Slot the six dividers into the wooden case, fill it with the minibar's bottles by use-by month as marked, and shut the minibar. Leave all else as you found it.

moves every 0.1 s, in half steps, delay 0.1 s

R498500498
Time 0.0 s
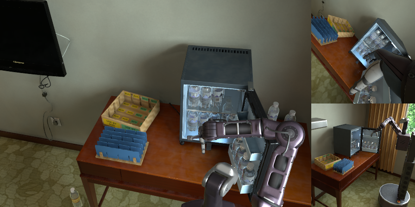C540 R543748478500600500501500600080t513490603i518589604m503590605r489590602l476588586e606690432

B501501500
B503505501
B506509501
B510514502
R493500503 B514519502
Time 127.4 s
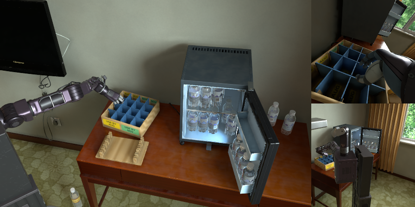C540 R436813627524593529585494448026t512520604i520559605m505559605r492534555l482533550e389746567

hold
hold
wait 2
R490492512504494499500
R472476548514480498500
R442448592531462497500
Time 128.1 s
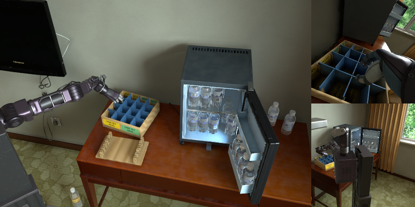C540 R432810634522590537590497456026t512520604i520559605m505559605r492534555l482533550e389745567

R404414624545444495500
R370382636557432497500
R345360626561426500500
R340354597557428499500
R358372561547438500500
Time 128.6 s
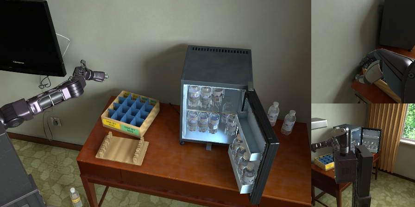C540 R400781664492565576600503508026t512520604i520559605m505559605r492534555l482533550e391735564

R399408532533456499500
R449454512518478501500
hold
R496498499
hold
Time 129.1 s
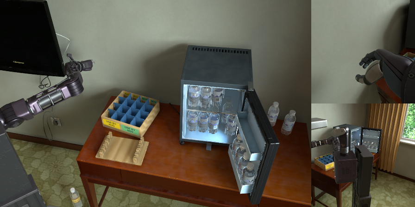C540 R386768668476553581596500528026t512520604i520559605m505559605r492534555l482533550e392732562

hold
R475496490500490500500
R453492480500482500500
R428490470500472500500e509480481
R411488465500464500500
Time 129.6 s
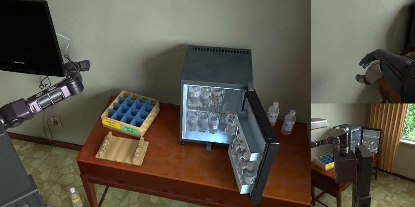C540 R375767664464553577591500542026t512520604i520559605m505559605r492534555l482533550e393729560

R405488462500462500500
R401488461500460500500
R399488461500458500500
R399486463500458500500
R401486463500460500500
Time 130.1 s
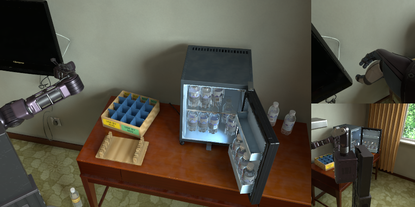C540 R352764654442553562573500568026t512520604i520559605m505559605r492534555l482533550e394724556

R401486463500460500500
R401488463498460500500
R399488463498460500500
R397488462500458500500e491498515
R399486463500458502500
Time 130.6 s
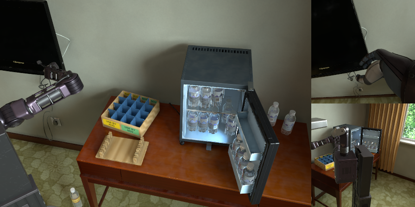C540 R323761643423553535541500591026t512520604i520559605m505559605r492534555l482533550e393724558

R399486463500460502500
R398486465500460500500
R402490467500462500500
R408490468500464500500e482620537
R410490469500464502500e462660542
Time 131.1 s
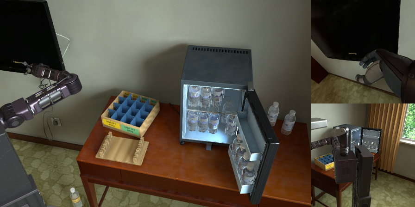C540 R301758634416553511513500599026t512520604i520559605m505559605r492534555l482533550e389738567

R404488466500462502500
R412490469500466500500
R433492475500474498500
R462494483500484500500
hold
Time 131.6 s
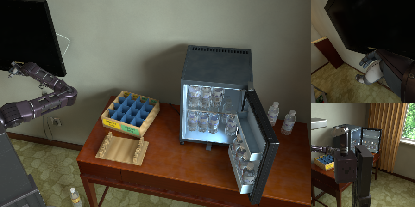C540 R282756627416553489487501599026t512520604i520559605m505559605r492534555l482533550e376759576

hold
hold
hold
hold
R498502498
hold
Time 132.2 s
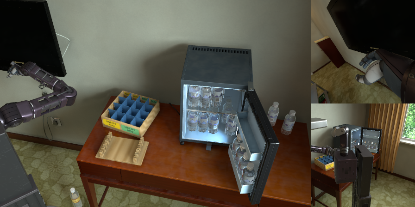C540 R282756627416553488487501599026t512520604i520559605m505559605r492534555l482533550e376759576

hold
hold
B499499500
B496497499
B491492497
B485487495
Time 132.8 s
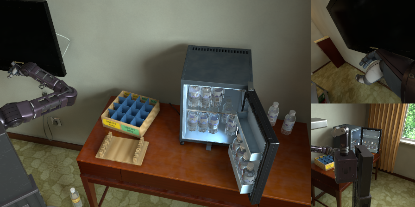C540 R285756626416553489487501599026t512520604i520559605m505559605r492534555l482533550e379759575

B479482494
B474478492
B469474491
B465471490
R498498498 B461467488
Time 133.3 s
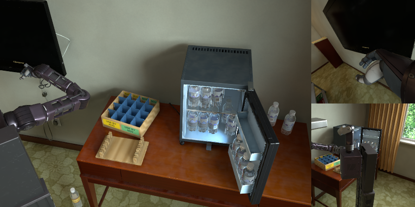C540 R308756621416553491490501600026t512520604i520559605m505559605r492534555l482533550e401759567

B457464487
B453461486
B451459485
B449457485
B447456484
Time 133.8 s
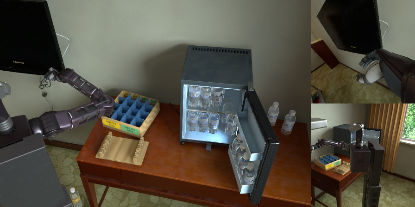C540 R348756609415553496496501600026t512520604i520559605m505559605r492534555l482533550e437759551

B447456484
B445455484
B445454484
B447455484
B448456484
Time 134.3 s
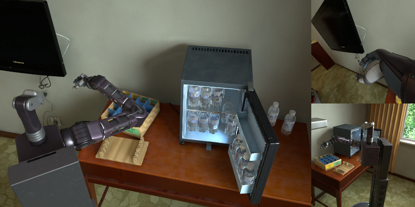C540 R393756593415553501502501600026t512520604i520559605m505559605r492534555l482533550e478759530

B450458485
B452460485
B455463486
B458465488
B462468489
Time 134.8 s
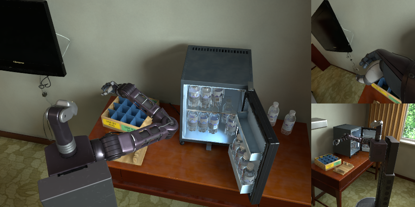C540 R431756577415553506507501600026t512520604i520559605m505559605r492534555l482533550e512759509

B466472490
B471476491
B476480493
B482484494
B487489496
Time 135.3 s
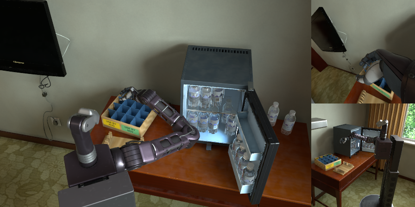C540 R453756567415553509511501599026t512520604i520559605m505559605r492534555l482533550e532759497

B492493498
hold
hold
hold
hold
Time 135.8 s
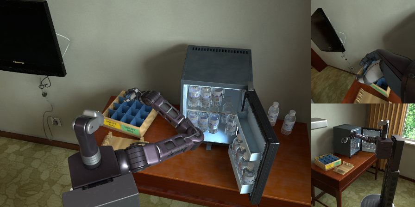C540 R455756566416553509511501599026t512520604i520559605m505559605r492534555l482533550e534759495

hold
hold
hold
hold
R522504490502508500500t500493500i500508500m500508500
R548508480504516503500
